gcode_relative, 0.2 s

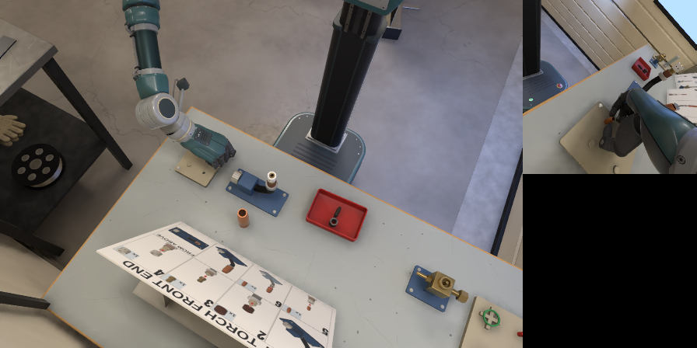R 481 -149 14, -1 0 -100, -28 96 1, 10, tips 18 27 106, 18 62 108, 7 43 74, -10 40 66, -22 39 59. Camera 801 180 863, -36 -21 -91, -50 86 -1

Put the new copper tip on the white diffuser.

G91 G1 X0.0 Y0.0 Z0.0 A0.0 B0.0 C0.0 S5.1
M100 (thumb) -0.2 3.8 0.2
M100 (index) 0.3 -2.9 0.0
